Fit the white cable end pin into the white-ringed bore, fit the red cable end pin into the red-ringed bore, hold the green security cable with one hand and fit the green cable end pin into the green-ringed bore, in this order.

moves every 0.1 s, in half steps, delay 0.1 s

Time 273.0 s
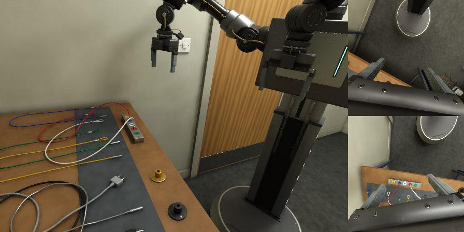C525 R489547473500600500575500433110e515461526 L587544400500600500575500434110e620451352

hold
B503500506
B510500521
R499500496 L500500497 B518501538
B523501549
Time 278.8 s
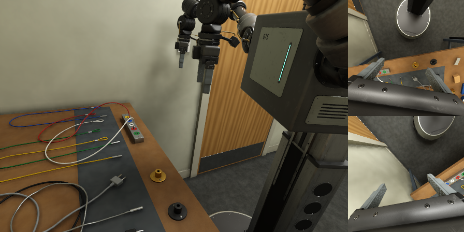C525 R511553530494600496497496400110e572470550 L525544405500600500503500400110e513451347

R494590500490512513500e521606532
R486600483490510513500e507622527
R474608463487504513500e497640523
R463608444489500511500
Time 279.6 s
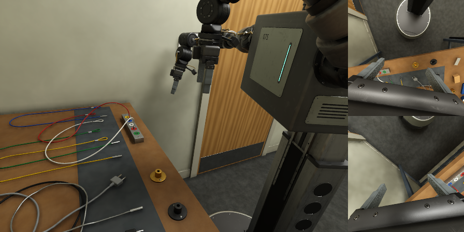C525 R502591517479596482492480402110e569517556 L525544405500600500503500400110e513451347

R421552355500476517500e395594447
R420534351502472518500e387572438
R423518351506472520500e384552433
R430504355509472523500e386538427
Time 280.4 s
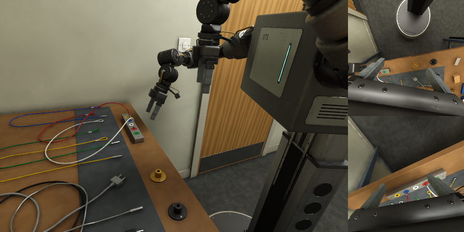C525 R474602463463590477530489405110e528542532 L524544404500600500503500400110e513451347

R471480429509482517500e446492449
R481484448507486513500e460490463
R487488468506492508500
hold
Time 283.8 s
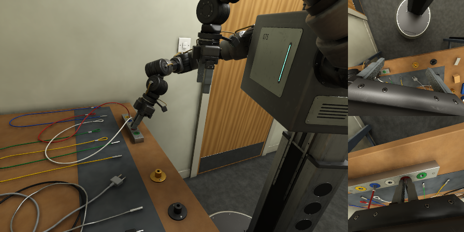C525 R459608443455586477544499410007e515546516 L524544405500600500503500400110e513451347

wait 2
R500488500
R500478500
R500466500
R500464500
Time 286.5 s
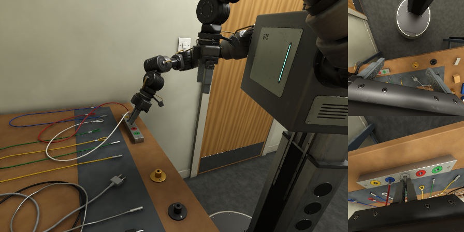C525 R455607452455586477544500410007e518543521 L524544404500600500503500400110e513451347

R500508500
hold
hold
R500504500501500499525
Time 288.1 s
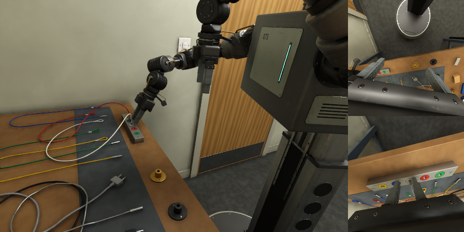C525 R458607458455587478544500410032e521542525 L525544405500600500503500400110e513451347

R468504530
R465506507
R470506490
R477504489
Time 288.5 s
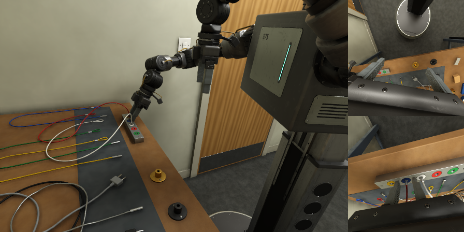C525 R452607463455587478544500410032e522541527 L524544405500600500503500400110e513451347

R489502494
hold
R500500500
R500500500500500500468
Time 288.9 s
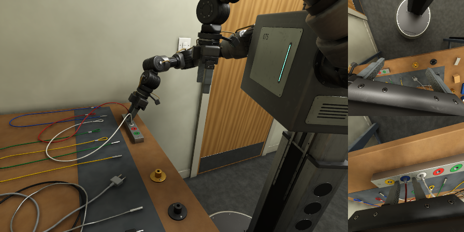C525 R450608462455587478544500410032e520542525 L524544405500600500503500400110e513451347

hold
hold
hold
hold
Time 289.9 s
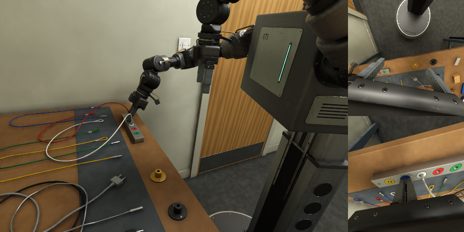C525 R450607462455587478544500410007e520542525 L524544404500600500503500400110e513451347

R501464499
R504466499
R514474497
R532486493
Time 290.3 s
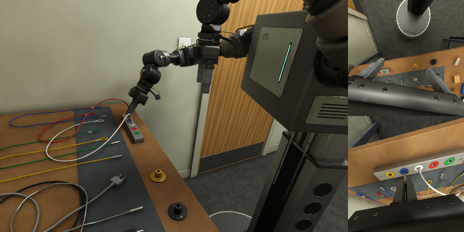C525 R450601461455587478544500410007e519539525 L524544404500600500503500400110e513451347

R547492484
R549498467
R542500449
R529504436e473510468
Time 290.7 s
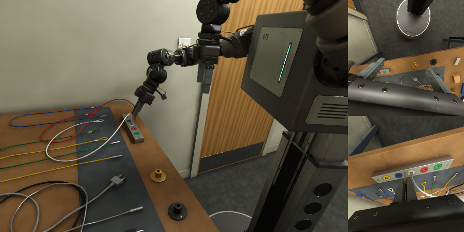C525 R459599457455586478544500410007e521538526 L525544405500600500503500400110e513451347

R519504435e467506462
R501506442
R487508453
R483510469
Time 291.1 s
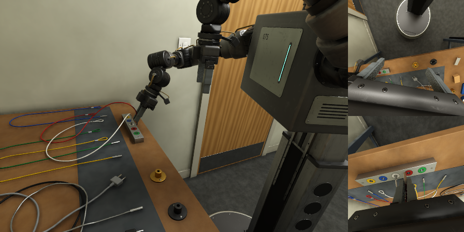C525 R461601446455587478544500410007e515540519 L524544404500600500503500400110e513451347

R487510482
R493510493
R499510499
R501510501
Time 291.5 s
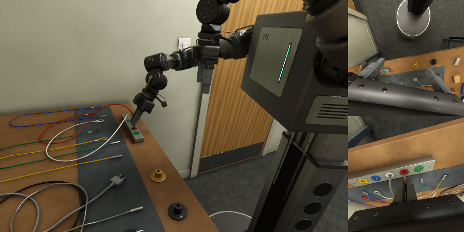C525 R459603442455587478544500410007e513542515 L524544404500600500503500400110e513451347

R501508501
hold
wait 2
R500504500
R500510500
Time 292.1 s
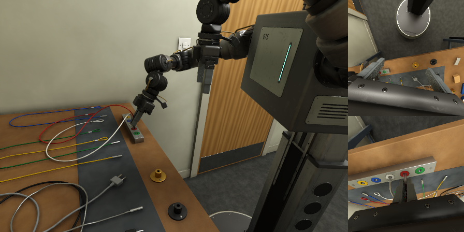C525 R459604443455587478544500410007e513543515 L524544404500600500503500400110e513451347

R500516500
R500518500
R500516500
R500514500
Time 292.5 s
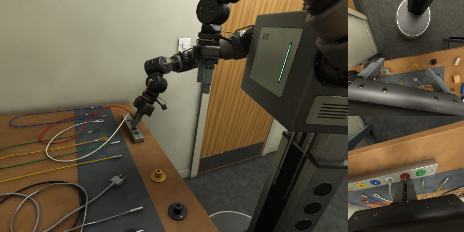C525 R459606443455587478544500410007e514544515 L525544404500600500503500400110e513451347

hold
hold
R500502500
hold
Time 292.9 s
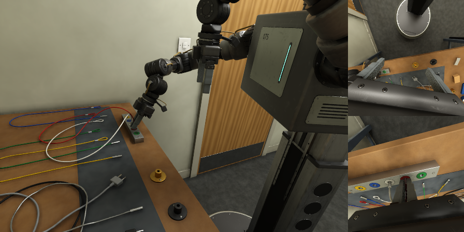C525 R459608443455587478544500410007e515545515 L525544404500600500503500400110e513451347

hold
R500502500500500500525
hold
hold
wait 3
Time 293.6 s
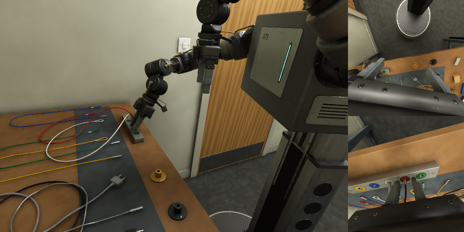C525 R459608443455587478544500410031e515546515 L525544404500600500503500400110e513451347

R501500501
R510496504
R523492506
R537486505501500499500
R545482491504500493500
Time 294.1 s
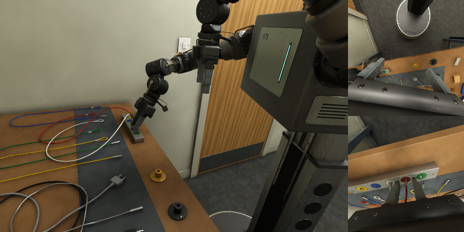C525 R461608443455587478544500410032e515545516 L524544404500600500503500400110e513451347

R544480467507500484500e453462462
R535484447510498479500e429444435
R521486442511498477500e425436420
R504488448513498476500e432438418
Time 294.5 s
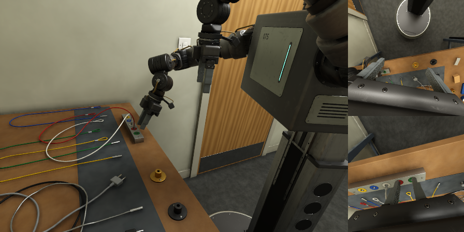C525 R469604439462590481545500410032e509539511 L525544405500600500503500400110e513451347

R480488458513498476500e442438420
R463490466513496476500e449436421
R452492472511496477500e454432418
R453494476511496480500e466440429
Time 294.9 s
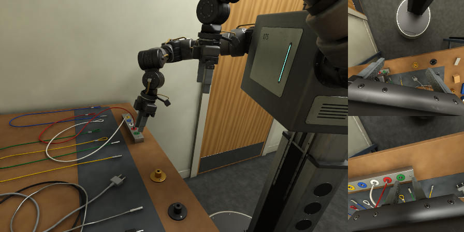C525 R467603430477596488546500411032e497528496 L525544405500600500503500400110e513451347

R462494482508498486500e474454438
R479496490e487478465
R490496496501500496500e494488483
hold
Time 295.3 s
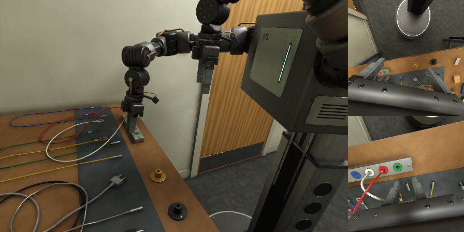C525 R459602426487599493547500412032e492519484 L524544404500600500503500400110e513451347

hold
hold
R487508496503496494500e494490477
R473518490507494490500e487484445
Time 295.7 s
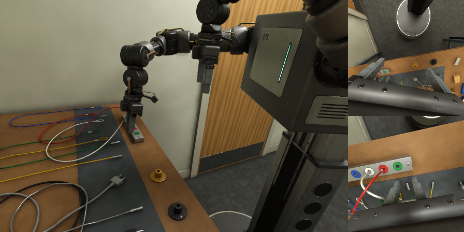C525 R459601426488599493548500412032e492518484 L524544405500600500503500400110e513451347

R456530482510490484500e482484407
R446538475511490483490e488494378
R442536471507494487500e496508378
R446534469e502520390
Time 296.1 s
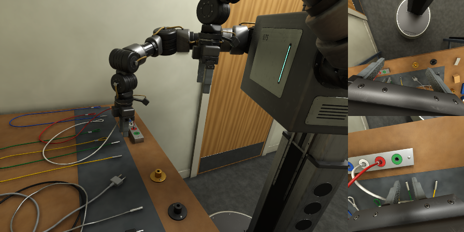C525 R452607424498600498552500415028e490516468 L525544405500600500503500400110e513451347

R462534479
R474530486
R487524493
R494518497
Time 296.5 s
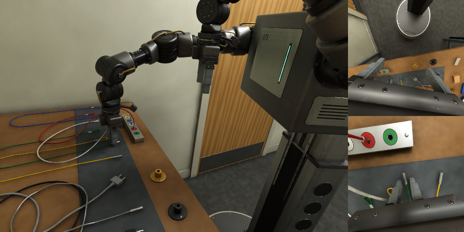C525 R444613419500600500553499415022e491520451 L524544404500600500503500400110e513451347

R499510499
hold
hold
R500500500500500500478
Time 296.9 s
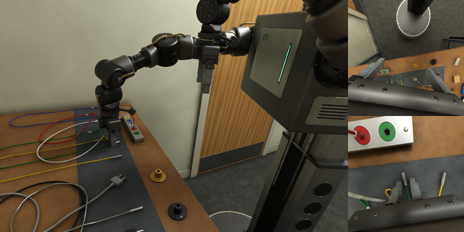C525 R443615418500600500553500415022e491522449 L524544404500600500503500400110e513451347

hold
hold
hold
hold
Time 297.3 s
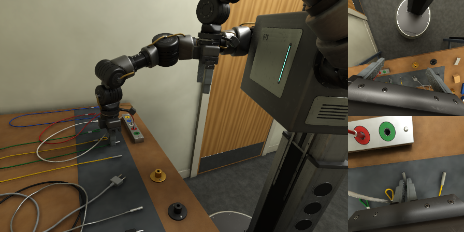C525 R443615418500600500553500415007e491522448 L524544404500600500503500400110e513451347

hold
R506496503499500501500 L493504496501498501500
R511488506497500506500 L483510492503494500500
R520472511494500511500 L466520483506488500500
R527462515490500516500 L452528478509482503500
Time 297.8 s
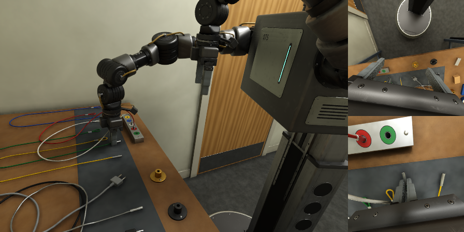C525 R445614419497600499553500415007e491521453 L523545403500600501506501400110e512452346

R535460521487500518500 L439538471510478504500
R545466528485502521500 L432542466513476504500
R554476534483504526500 L426544464513474504500
R558484538482504530500 L425544462513474504500
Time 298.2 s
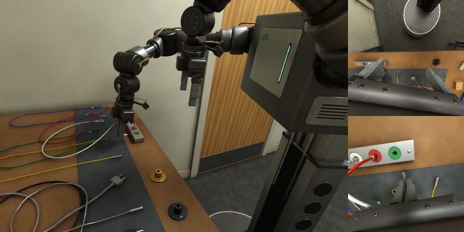C525 R452607424484598491552501415007e491517476 L511552398497600508520509402110e507459336

R560488536480504531500e540512621 L426544464511474506500
R558490535479504533500 L425544462513474504500
R554490531480504534500 L426542464513474504500
R548492528479502535500 L426544464513474504489
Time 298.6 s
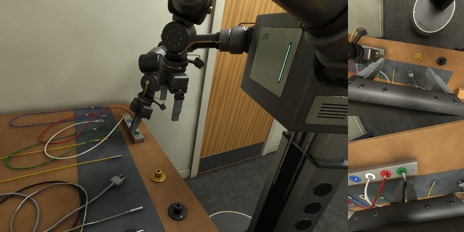C525 R462605431463591479549500413007e497519500 L496561390493599515536517408110e502468324

R544490524479502535500 L426540472511476506500e491542455
R540492522479502535500 L429536483511480506478e493538468
R531492517479502538500 L434528505510486504500
R518492513479502538500 L435522523510490504489
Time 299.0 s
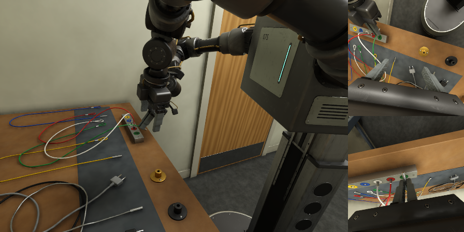C525 R471603435443576469548500412007e509528518 L482568385487597521549525416088e500477315

R501492504479502538500 L439516541509494506500
R492492500480502540500 L438514551509498506489
R483492497482502541500e566592504 L440510558509500506500
R482494499482504541500e552584487 L440510558509500506489
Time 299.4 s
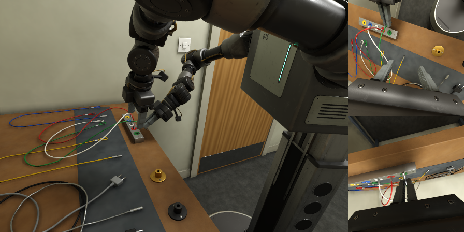C525 R471602436427557461547499412007e527545529 L470572393484595526550531419067e498483318

R480496494480502543500 L442510558509500506500
R480498492480502543500 L441510557509500506494
R480498489480502543500 L442510558509500506500
R480498489482502541500 L442510555506500506500
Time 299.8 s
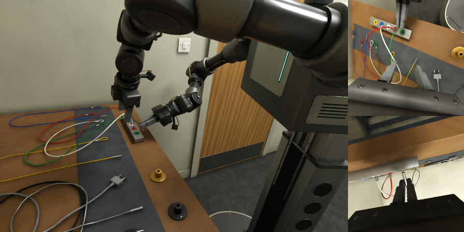C525 R468601435415531457545500411007e535559526 L459574404481593531549537421050e495488328

R482498490482502538500 L447510554506500506500
R484498490483500534500 L454508547506500506500
R491500494489500526500 L466506534506500503500
R496500496493500518500 L479502521
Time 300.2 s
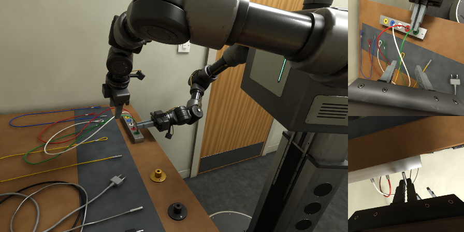C525 R464601434411506456545500410007e539569519 L449576414478591535548541423050e494492338

L489500509
L497500503501500501500
L500500500
R501500499
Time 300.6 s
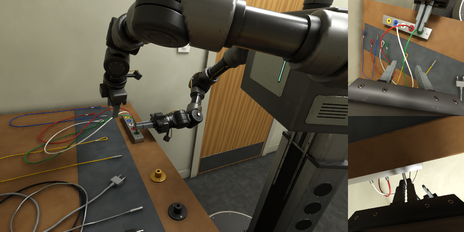C525 R464601434410500456544500410007e540572516 L446576416478591536548542423050e494494341

hold
L496502499500500500486
L486510497
L472522495500500500472
L458532492
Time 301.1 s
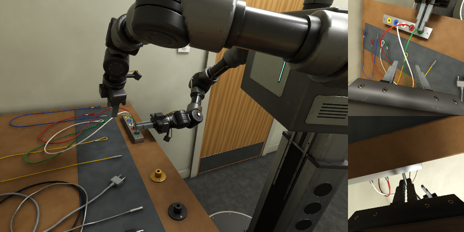C525 R464601433410500456544500410007e540572516 L446577416478591536548542423036e494494341

L452538492
L455540495e502530533
L466542503e504528538
L477544511
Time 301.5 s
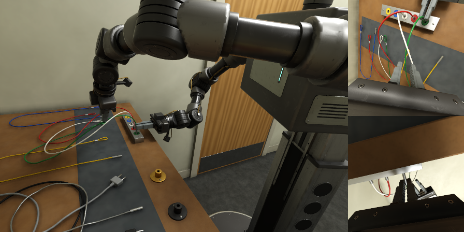C525 R464601433410500456544500410007e540572516 L437584414478591536548542423022e494500346

L486544514
L490534513
L494520509
L499510504
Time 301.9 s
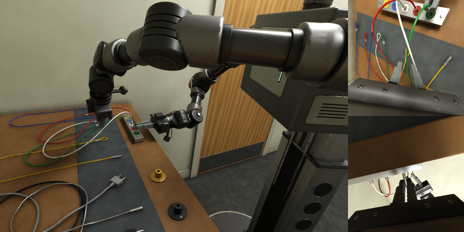C525 R464601433410500456544500410007e540572516 L434591416478591536548542423022e495507353

hold
hold
L500498500500500500478
R500500500499500501500
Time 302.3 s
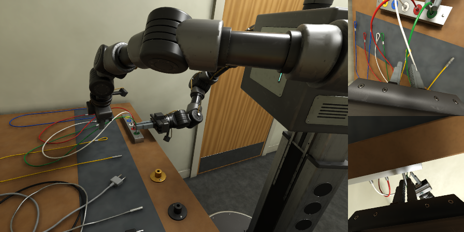C525 R464601433410500456544500410007e540572516 L433593417478591536548542423022e496508354

hold
hold
hold
hold
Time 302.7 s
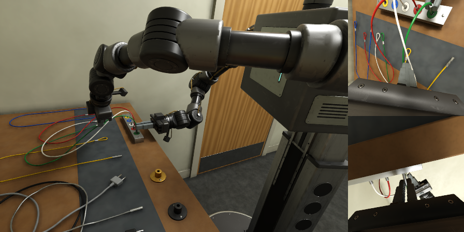C525 R464601433410500456544500410007e540572516 L433593417478591536548542423000e496508354

hold
hold
hold
hold
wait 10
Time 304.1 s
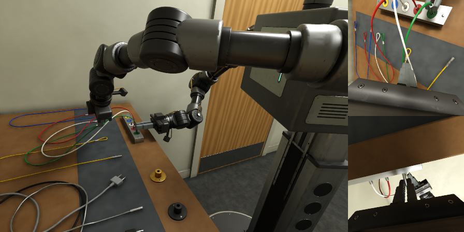C525 R464601433410500456544500410007e540572516 L433593417478591536548542423000e496508354

hold
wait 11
L503492497500500500510
L504484493500500500515
L501474484
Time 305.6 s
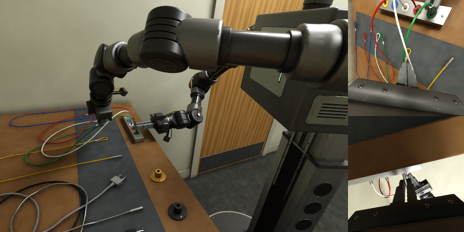C525 R464601433410500456544500410007e540572516 L433592417478591536548542423008e495507354

L497472477
L491476477
L490486482
R500498500 L493492490
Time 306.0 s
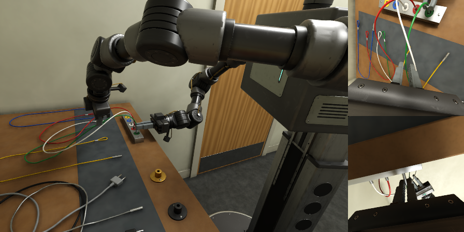C525 R464601433410499456544500410007e540572516 L433587413478591536548542423015e495503350

L497496494
hold
hold
L500500500
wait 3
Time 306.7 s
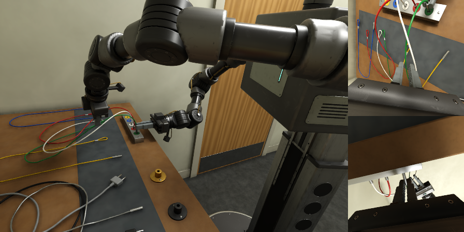C525 R464601433410499456544500410007e540572516 L432587412478591536548542423015e495503349

hold
L496508501
L490516504
L489524509
L489528511
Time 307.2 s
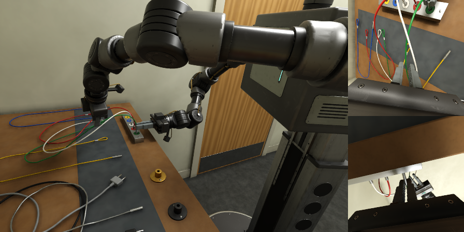C525 R464601433410500456544500410007e540572516 L431589413478591536548542423015e495504351

L492528511
L494522509
L499514504
hold
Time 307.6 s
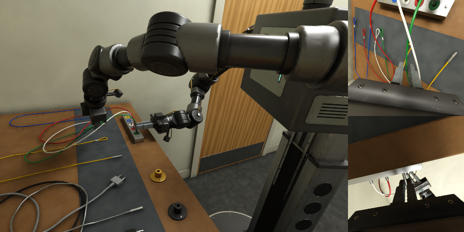C525 R464601433410500456544500410007e540572516 L429594415478591536548542423015e496510356

L500500500
L500500500500500503485
hold
L500498500500500500500
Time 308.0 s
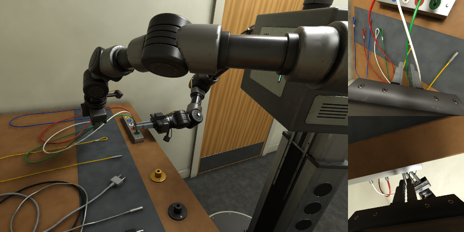C525 R464601433410499456544500410007e540572516 L429594415477591536548542423013e496510356

L500498500
hold
hold
hold
R501504499 L506504503
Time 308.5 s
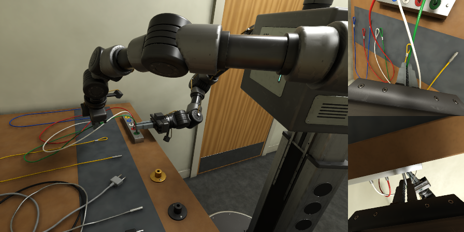C525 R464601433410499456544500410007e540572516 L429594415478591536548542423003e496510356

R501508499 L511508506
R501510499e496502496 L514512506
R500508500 L510510504
R500508500 L506510500
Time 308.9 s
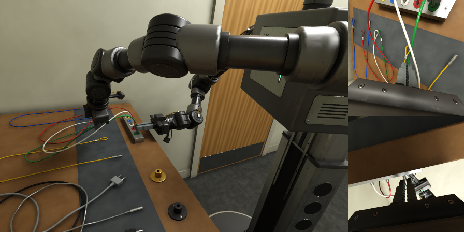C525 R464602433410499456544500410007e540573516 L431595416478591536548542423003e496510356

R500508500
L501504499
hold
hold
hold
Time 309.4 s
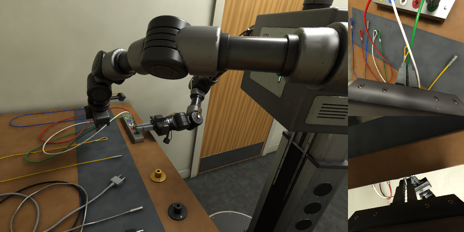C525 R464604433410499456544500410007e540573515 L432597416478591536548542423003e496511355

R500504500 L500504500
R500510500 L500508500
R501516499 L500514500
R501518499 L500516500
R500518500 L500516500
